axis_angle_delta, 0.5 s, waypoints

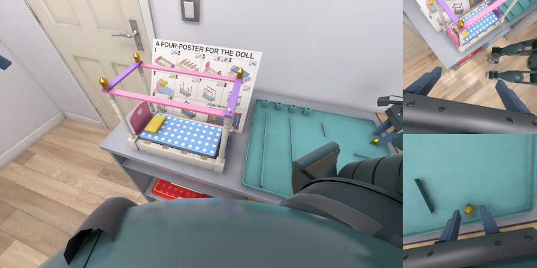R 134 -796 39, 0 0 -100, 70 -71 0, 38. L 487 179 353, -3 -44 -90, -100 7 0, 110. Base. Head -27 49. Camera 99 -35 495, 58 -29 -76, -45 -89 0

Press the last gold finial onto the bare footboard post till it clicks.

right position: -0.1 0.0 -1.5; rotation: -0.16 -0.70 0.70 0.7
left position: 0.0 0.0 0.0
head: 0.1 0.0
